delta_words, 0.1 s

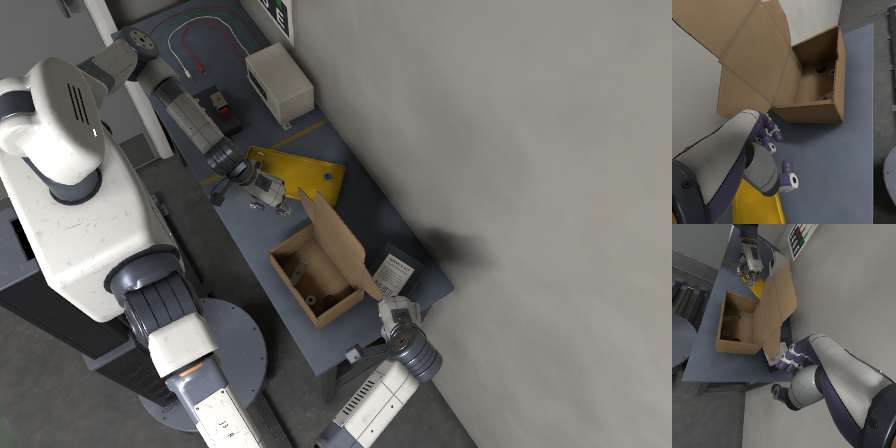R 124 1156 314, 0 100 0, -9 0 100, 24, tips 15 27 124, 21 66 125, 5 66 125, -12 67 122, -27 69 109. L -151 1338 672, 0 100 -1, -96 0 29, 17, tips 17 -24 106, 17 -69 107, 6 -44 74, -10 -40 66, -22 -39 60. Base. Camera 2230, 1 90 43, 100 -2 0

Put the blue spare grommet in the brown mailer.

R right 0 tipaway 0 close 1t500500500i500500500m500500500r500500500l500500500 L right 10 down 11 away 47 ccw 10 open 1t499500501i500501500m500500500r500500499l500500500 B500500500
